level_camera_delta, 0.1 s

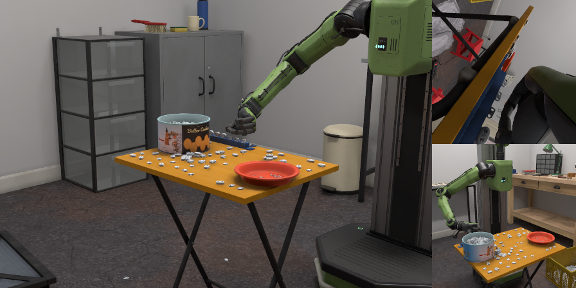R 47 398 1780, -76 11 -64, 65 1 -76, 0, tips 17 39 106, 19 51 108, 6 44 68, -10 41 60. Base. Camera 444, 0 24 97, 100 -1 0

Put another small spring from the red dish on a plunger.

R500505499501502500500t500503499i500498499m500500500r500500500 B500500500
